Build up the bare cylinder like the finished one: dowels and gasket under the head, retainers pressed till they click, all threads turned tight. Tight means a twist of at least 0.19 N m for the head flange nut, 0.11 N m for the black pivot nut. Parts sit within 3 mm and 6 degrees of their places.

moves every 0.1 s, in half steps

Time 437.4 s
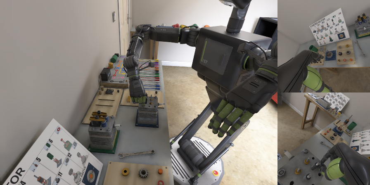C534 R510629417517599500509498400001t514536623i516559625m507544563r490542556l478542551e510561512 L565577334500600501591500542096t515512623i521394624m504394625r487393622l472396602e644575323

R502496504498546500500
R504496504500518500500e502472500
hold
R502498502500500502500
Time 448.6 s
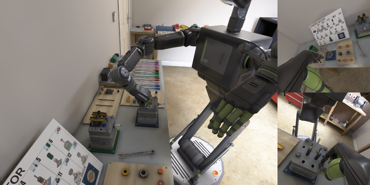C534 R510629416504598517597500477000t514536623i516559624m506544570r491540562l479539556e513569474 L565577334500600501591500542096t515512623i521394624m504394625r487393622l472396602e644575323

R498496506498604500500m500500497r500500497l500500498
R498496506498604500500m500500497r499500497l500500498e480492613
R498496506498604500500
R500496508498600500500m500500497r500501497l500501498e497478602
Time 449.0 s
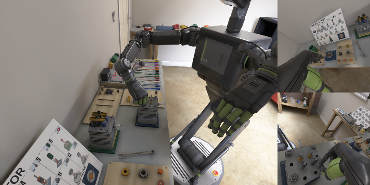C534 R510629416515599509553500415000t514536623i516559625m507544567r490540559l479539553e509568499 L565577334500600501591500542096t515512623i521394624m504394625r487393622l472396602e644575323

R500498508498598500500e503464590
R502498506498588502500t504511497m500500497r500501498e506454562
R502498506498576502500m500501498r499501499l500501499
R502498506498554500500
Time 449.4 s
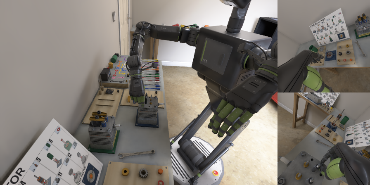C534 R510628417517599498494499400001t515536624i516559625m507544564r490541557l479541552e510558513 L565577334500600501591500542096t515512623i521394624m504394625r487393622l472396602e644575323

R504496504498526500500e504466504
Rm500501499r500502499l500501499
hold
hold
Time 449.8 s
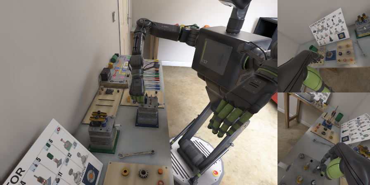C534 R510628417517598496488498401001t515536624i516559625m507546563r490543556l478542551e511554514 L565577334500600501591500542096t515512623i521394624m504394625r487393622l472396602e644576323

R502498502500492500500t502506498i501493498
R502498502500484500500t500501500i500499500r500499500l500500501
R502498502500464502500t500498500i500502500m500499501
R502498500500442502500t500498500i500502500
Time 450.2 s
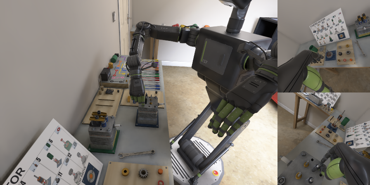C534 R510628417517599500508498400004t515535624i516561625m507545563r490542556l478542551e510558513 L565577334500600501591500542096t515512623i521394624m504394625r487393622l472396602e644576323

R502500500502422500500t500498500e492550448
R500500498502408500500
R502498498500400500500
R504500500500398500500e504518390
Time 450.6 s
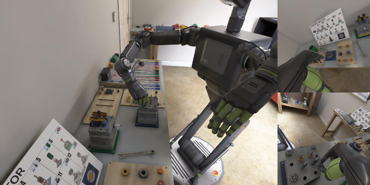C534 R510629416513599511569499428006t515533624i516562625m507545564r490542556l478542551e509568499 L565577334500600501591500542096t515512623i521394624m504394625r487393622l472396602e644575323

R504498500500396502500
R504498500500400502500
R506498502502398502500t500499500m500500502r500499502l500500501e530498383
R504498504502400502500t500499500
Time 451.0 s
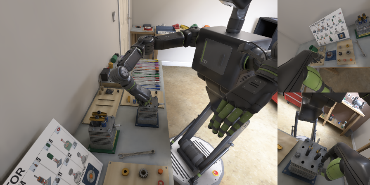C534 R510629416502599516600499495006t515532624i516562625m507545565r490542557l478542552e513569475 L565577334500600501591500542096t515512623i521394624m504394625r487393622l472396602e644576323

R502496502502414502500m500500503r500499503l501498502
R502498504502432502500
R500498506502460502500t500499500i500501500m500499503r500500502l501498503
Rm500499505r500498503l501498503
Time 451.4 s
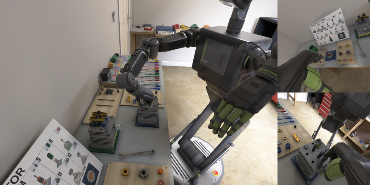C534 R510629416495598516593499536007t515531624i516562625m507544568r490541560l479540555e518569463 L565577334500600501591500542096t515512623i521394624m504394625r487393622l472396602e643576323

R500498504500498502500m500499505r500498503
Rm499500505r500499503l500499502
Rm499500502r500500502l500500502
Rt500504500i500496500m500500502r500501504l500501503
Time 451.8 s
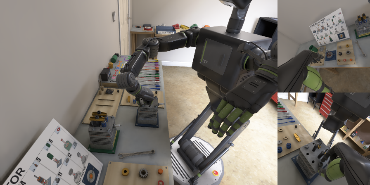C534 R510629416494598516593500536007t515531624i516563625m506543573r490539563l479538558e518569463 L565577334500600501591500542096t515512623i521394624m504394625r487393622l472396602e643576323

R500500504
Ri500496500
Rt500502499i500497499
R500498504500504500500t501507498i501492497m500500498r500501498l500500498e502494496
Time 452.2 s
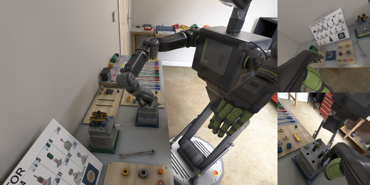C534 R510629416494598517593500536002t515534624i516560625m507543574r490540566l479539559e518569463 L565577334500600501591500542096t515512623i521394624m504394625r487393622l472396602e643576323

R500498502500526500500t502512496i502487495m500500497r500500497l501500497e496500508
R498498502498554500500t502512496m500500497
R498498504498580500500m500500497r500500497l501501497e472504559
R498498506498596500500i502488496m500500497r500500497
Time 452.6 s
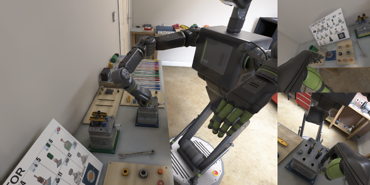C534 R510629416502598517600500490000t515536623i516559625m507543570r490540562l479540556e515569471 L565577334500600501591500542096t515512623i521394624m504394625r487393622l472396602e644575323

R498496506498600500500m500500497l500500498
R498496506498604500500m500500497r500500497l500500498e474498611
R498496506498606500500m500500497l500500498
R500496508498604500500e492484612
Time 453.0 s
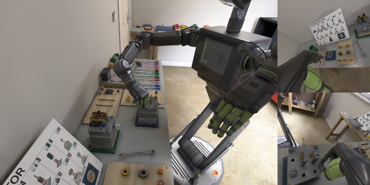C534 R510629416513599511565500424000t514536623i516559625m507544566r490540559l479540553e509568495 L565577334500600501591500542096t515512623i521394624m504394625r487393622l472396602e644575323

R500496508498598500500i502487496m500500497r500501497l500501498e499472596
R500498508498598500500e505460582
R502498506498586500500e506454554
R502498506498572500500i502487495m500501498r499501499l500501499 Le498500500
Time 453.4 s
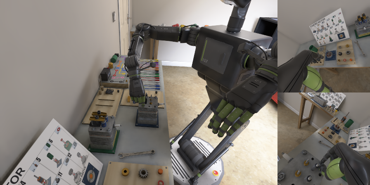C534 R510628417517599500502499400000t514536623i516559625m507544564r490541557l479541551e510560512 L565577334500600501591500542096t515512623i521394624m504394625r487393622l472396602e645574323

R504498504498546500500e504454510
R504498504498518500500
Rr500502499
Rt502509498i501492498
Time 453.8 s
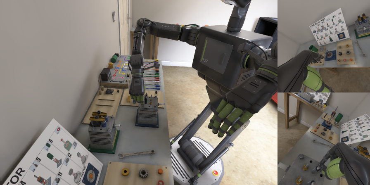C534 R510628416517599496488498401000t515541622i517554623m507545562r490543556l478542551e511554514 L565577334500600501591500542096t515512623i521394624m504394625r487393622l472396602e645574323

Rt501504499m500500501r500501500
R502504504502494500500t501501500i501497499m500500502r500499502l500499501
R502506504502488500500t500496501i500503500m499500504r500498504l501499504
R502506504502472500500t500490502i499508501m499499509r500499506l501498507
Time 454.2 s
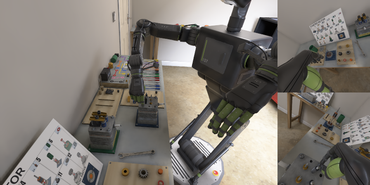C534 R510627416517599497494498400000t516541622i517555623m506544565r490542559l478541553e510555514 L565577334500600501591500542096t515512623i521394624m504394625r487393622l472396602e645574323

R502506504502450500500t499489502i498509502m500499506r500498508
R502506502500424500500t499487503i498509502m500500503l500500503
R502502500500406500500t499491502i499504501m500500502l500500502e494548432
R504498498500400500500t500498500i500501500
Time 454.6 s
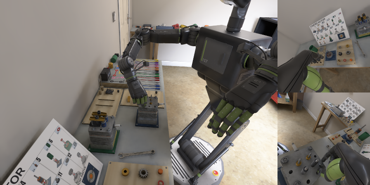C534 R509629417515599508550499413011t515528625i515564626m506543571r490540566l479540558e509566505 L565577335500600501591500542096t515512623i521394624m504394625r487393622l472396602e644575323

R506498496500400500500t500501500i500499500m500500504l500499502
R506498498500398500500e510512382
R506498500500398500500
R504498500500398500500
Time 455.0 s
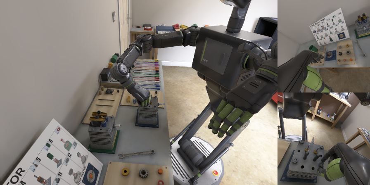C534 R510629416506599515596499472009t516530625i515563626m506544574r490540566l478539560e511569482 L565577334500600501591500542096t515512623i521394624m504394625r487393622l472396602e644575323

R504498502502400500500e537496393
R504498502502410502500
R504498502502424502500
R502498504502452502500
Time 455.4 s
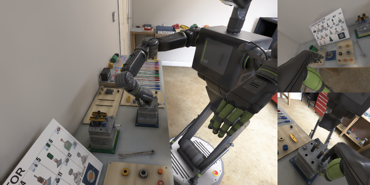C534 R511629416495598517595499533009t515530625i515563626m506544574r490540566l478539560e518569464 L565577334500600501591500542096t515512623i521394624m504394625r487393622l472396602e644575323

R500498504500480502500
hold
hold
Rt499503500i500497500
